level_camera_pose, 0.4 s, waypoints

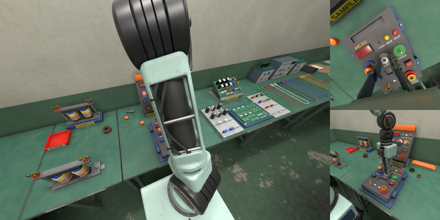R 25 591 416, 0 100 0, 100 0 8, 28. Base. Camera 681, 0 72 69, 100 0 0
R506648354500600500600500508028 B500500500

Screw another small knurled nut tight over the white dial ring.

R506648354500600499579500561034
